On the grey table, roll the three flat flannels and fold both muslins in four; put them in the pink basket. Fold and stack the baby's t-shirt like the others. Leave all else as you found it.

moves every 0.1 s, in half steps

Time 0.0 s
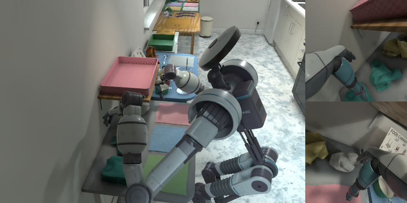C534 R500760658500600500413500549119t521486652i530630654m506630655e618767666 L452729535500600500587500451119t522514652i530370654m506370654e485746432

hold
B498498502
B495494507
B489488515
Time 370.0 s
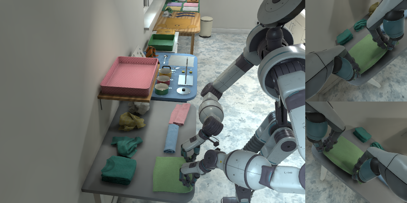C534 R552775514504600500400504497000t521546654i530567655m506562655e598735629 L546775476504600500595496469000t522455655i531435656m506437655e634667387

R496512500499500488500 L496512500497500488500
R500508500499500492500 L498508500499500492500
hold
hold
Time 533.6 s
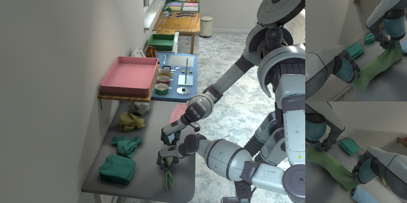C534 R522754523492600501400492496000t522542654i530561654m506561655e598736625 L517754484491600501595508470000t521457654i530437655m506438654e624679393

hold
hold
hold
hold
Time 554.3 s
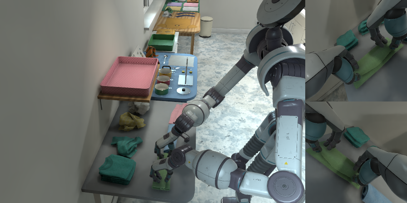C534 R517775522506600499400506497016t522539653i530576655m506576655e601738621 L512776483507600499595493469016t521460653i530424654m505423654e619696403

R500482500500500498500 L500484500
R490490501 L492490501500500498500
R480496501500500498500 L480496503500500496500
R474502504500500496500 L474500504
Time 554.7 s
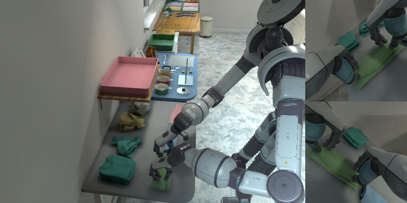C534 R516773522507600499400507497016t522539653i530576655m506576655e599737620 L511774483508600499595492469016t521460653i530424654m505423654e618696403

R472502504 L472502504500500496500
R472502506500500496500 L474502504
R476500504 L474500504500500498500
R484500503 L484500503
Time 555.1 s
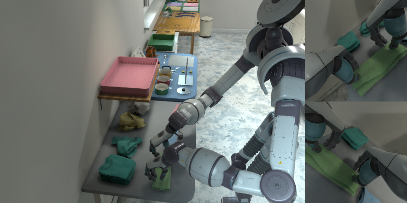C534 R510773523510599499401510497016t522539653i530576655m506576655e596736618 L505774484510599499595490469016t521460653i530424654m505423654e613699406

hold
L500500500
L500500498500500500500
hold
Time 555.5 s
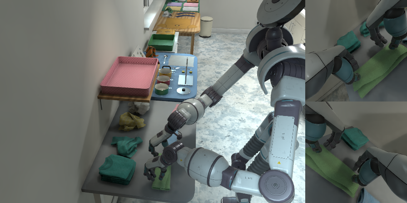C534 R509773523510599499401510497016t522539653i530576655m506576655e596735618 L504774484510599499595490469016t521460653i530424654m505423654e613699407

L500500500
R500502500 L498500500
R494506500500500498500 L494506500500500498500
R490512503498500496500 L490512501500500496500
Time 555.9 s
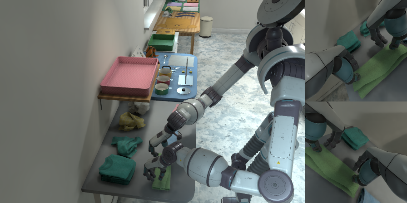C534 R509774523511599499401511497016t522539653i530576655m506576655e596735618 L504775485511599499594489469016t521460653i530424654m505423654e612700407

R484514503498500494500e490492499 L486514501500500494500
R486514503500500494500e488492499 L486514503
R490514501500500496500 L490514503500500496500
R498518500 L498518500
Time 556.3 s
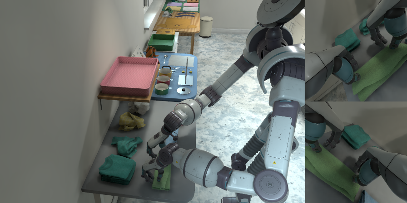C534 R507778523515599498401514496016t522539653i530576655m506576655e594734618 L501778485515599498594485469016t521460653i530424654m505423654e610702410

R500516500500500498500 L500514498498500498500
R500514500500500498500 L502516500
R502516500 L500518500500500498500
R500516500498500498500 L500518500
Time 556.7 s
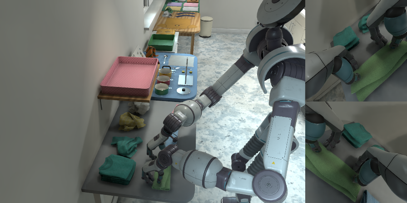C534 R507781523516599498401515496016t522539653i530576655m506576655e595735617 L502781485516599498594484469016t521460653i530424654m505423654e609704411

L500508500500500498500
hold
Li500499501
L500504500
Rt500501500i500498500m500498500 Lt500499500m500502500
Rt500504500i500495500m500495500 Lt500495500i500503500m500505500
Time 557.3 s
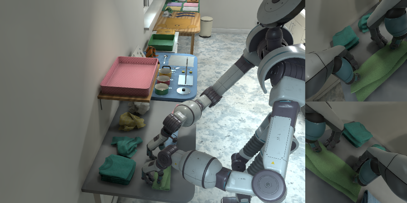C534 R507781523516599498401516496016t522540653i530576655m506576655e595735617 L502782485516599498594484469015t521460653i530425654m505424654e609704411

Ri500495500m500495500 Li500504500
Rt500504500i500495500m500495500 Lt500495500i500504500m500505500
Rt500504500i500495500m500495500 Lt500495500i500504500m500505500
Rt500504500i500494500m500495500 Lt500495500i500504501m500505500
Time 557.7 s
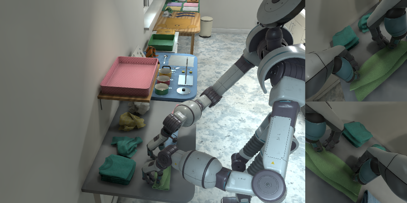C534 R507781523516599498401516496005t522544653i530570655m506569655e595735617 L502782485516599498594484469005t522456654i530430654m505429655e609704411

Rt499504500i500494500m500495500 Lt500494499i500504500m500506499
Rt499504500i500493499m500494500 Lt500494500i500506500m500506500
Rt500505500i500494499m500494500 Li500507499m500506499
Rt500505500 Lt500496499i500503499m501504499
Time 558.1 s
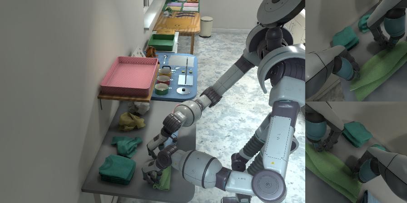C534 R507781523516599498401516496000t521547654i530564655m506563655e595735617 L501781485516599498594484469000t522454655i530433656m505435656e609704411

Rt500507499 Lt500490497i500506498m501504498
Rt500506499i500497499 Lt500486496i500509497m501505498
Rt500507498i500495499m500496498 Lt500485496i500510497
Rt501511496i499493497m500495497
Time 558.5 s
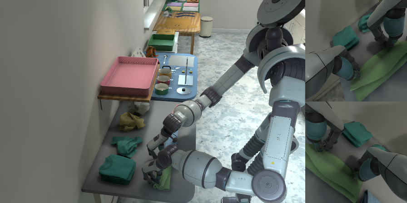C534 R507781523516599498401516496000t521549654i530562655m506563656e595735617 L501781485516599498594484469000t522454655i530434656m506437655e609704411

hold
hold
Ri500495498 Lm500504498
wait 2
R502494498502500502500 L502496500500500504500
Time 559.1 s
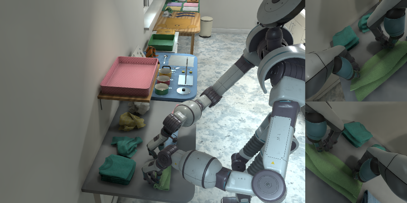C534 R507781523516599498401516496000t520548654i530559654m506561655e595735617 L501781485516599498594484469000t522454655i530434656m506437655e609704411

R504486498502500506500 L504488500500500506500
R506480498501500508500 L506482500501500508500
R508478499501500508500 L508478499503500508500
R510478499501500508500 L510478497503500508500
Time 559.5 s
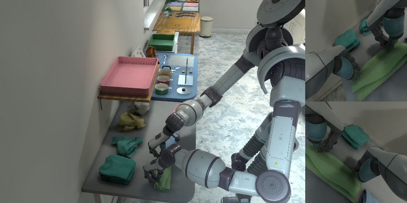C534 R508777523511599498401511496000t520548654i530559654m506561655e596735618 L503778485511599499594489469000t522453655i531434656m506437655e612702409

R510476499 L510476497
R512476499502500504500 L512476499500500504500
R512474497 L512472499500500504500
R516476497500500504500e498498506 L516474497e509474481
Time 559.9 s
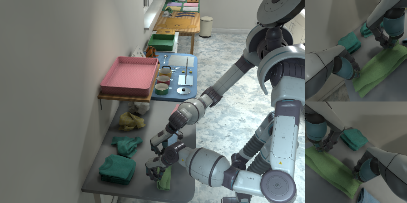C534 R510772523508600499400508497000t520548654i530559654m506561655e597736619 L505773484508600499595492469000t522453655i531434656m506437655e614699406

R516474497500500504500 L516474497500500502500
R516472499 L516472497500500504500
R518468497500500502500 L518470499500500504500
R522466496500500504500 L522466496500500504500
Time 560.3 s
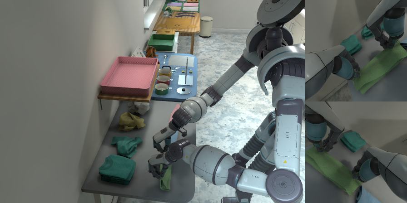C534 R514766522505600499400505497000t520548654i530559654m506561655e597736620 L508767484505600499595495469000t522453655i531434656m506437655e617694402

R528464496502500504500 L528464496
R532460496 L530460496500500502500
R532458494502500502500 L532458496500500504500
R532458494500500504500e498498502 L534458496
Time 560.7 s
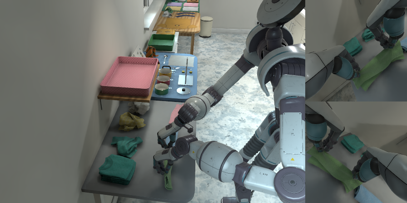C534 R520758521502600500400502497000t520548654i530559654m506561655e598736620 L514758483502600499595498469000t522453655i531434656m506437655e620686397

R534458494500500504500 L534458496502500502500
R534458496 L532458496502500502500
R532460496502500502500 L530458496500500504500
R530460494 L530458496
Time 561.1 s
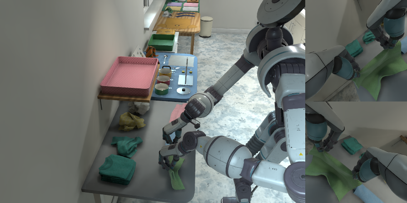C534 R526749521500600500400500497000t520548654i530559654m506561655e598736620 L521750482500600500595500469000t522453655i531434656m506437655e623675391

R530460494 L530460496
R530458494 L530460496
R528458496e489494493 L528460496
R528460496e487494493 L528458496
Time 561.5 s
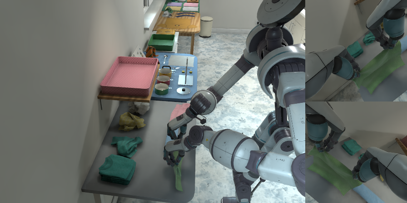C534 R532741520500600500400500497000t520548654i530559654m506561655e597736618 L527741481499600500595500470000t522453655i531434656m506437655e624660387

R526462498 L526462496
R518476499 L516476499
L506490500
hold
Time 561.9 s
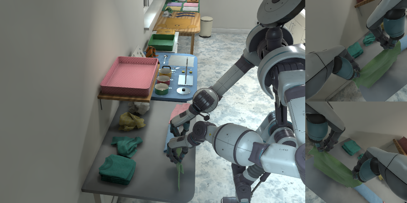C534 R535737519500600500400500497000t520548654i530559654m506561655e595735617 L530737481500600500595500470000t522453655i531434656m506437655e623647386

hold
hold
hold
hold
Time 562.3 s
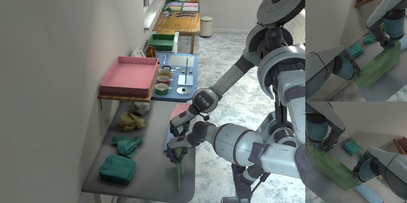C534 R535737519500600500400500497000t520548654i530559654m506561655e595735617 L530737481500600500595500470000t522453655i531434656m506437655e623647386

hold
hold
hold
hold
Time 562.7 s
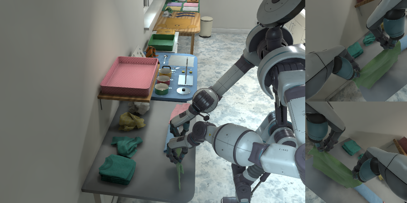C534 R535737519500600500400500497000t520548654i530559654m506561655e595735617 L530737481500600500595500470000t522453655i531434656m506437655e623647386

hold
hold
hold
hold
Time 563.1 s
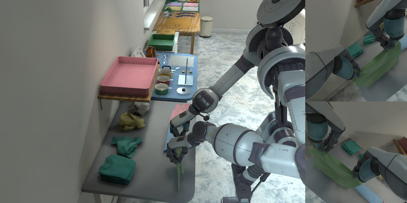C534 R535737519500600500400500497000t520548654i530559654m506561655e595735617 L530737481500600500595500470000t522453655i531434656m506437655e623647386

hold
hold
hold
hold
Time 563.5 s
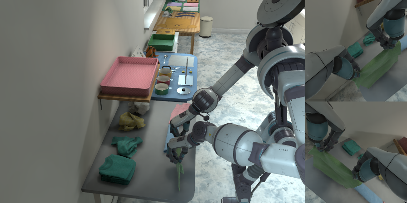C534 R535737519500600500400500497000t520548654i530559654m506561655e595735617 L530737481500600500595500470000t522453655i531434656m506437655e623647386

hold
hold
hold
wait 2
R498508500 L500508500
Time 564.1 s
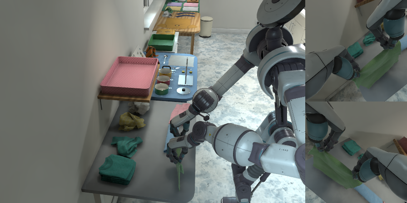C534 R535737519500600500400500497000t520548654i530559654m506561655e595735617 L530737481500600500595500470000t522453655i531434656m506437655e623647386

R496518500 L498518500
R496524500 L496524500
R492522501 L492522501
R482522501 L482522501
